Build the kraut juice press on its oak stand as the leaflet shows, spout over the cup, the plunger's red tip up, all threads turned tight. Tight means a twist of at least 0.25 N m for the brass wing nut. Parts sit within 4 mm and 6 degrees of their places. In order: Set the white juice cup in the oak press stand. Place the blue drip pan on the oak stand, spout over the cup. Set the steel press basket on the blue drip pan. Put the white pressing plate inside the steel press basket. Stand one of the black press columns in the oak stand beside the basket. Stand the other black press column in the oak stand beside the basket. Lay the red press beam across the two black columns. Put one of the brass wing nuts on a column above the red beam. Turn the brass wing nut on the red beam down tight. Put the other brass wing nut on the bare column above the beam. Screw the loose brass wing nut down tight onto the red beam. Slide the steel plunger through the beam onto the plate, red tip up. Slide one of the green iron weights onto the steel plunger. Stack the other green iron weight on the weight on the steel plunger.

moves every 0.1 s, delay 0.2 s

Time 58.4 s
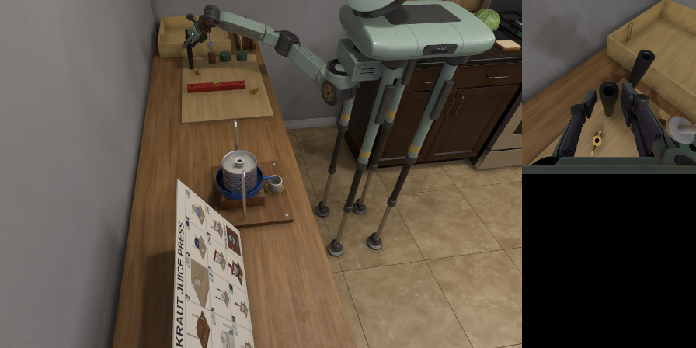C545 R417687661443571542559500581042e537675638

R500499500500500500468
hold
hold
hold
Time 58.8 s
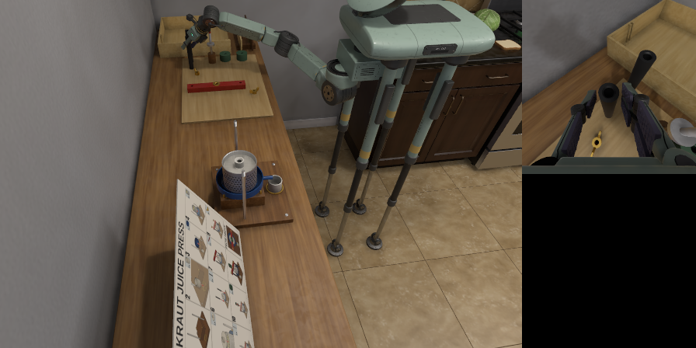C545 R417688661443571542559500581037e537675638

hold
hold
hold
hold
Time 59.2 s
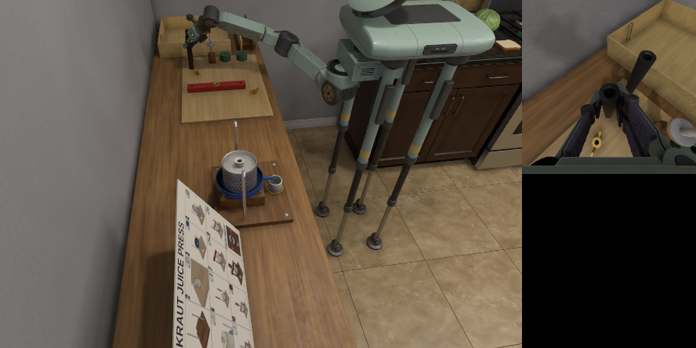C545 R417687661443571542559500581020e537675638

hold
hold
R500492500
R500483500
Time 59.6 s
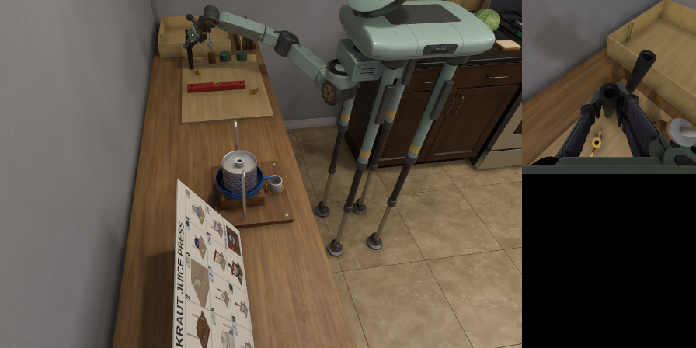C545 R417687661443571542559500581020e537675638

R500478499
R501479498
R502479492500498500500
R505480483500497500500
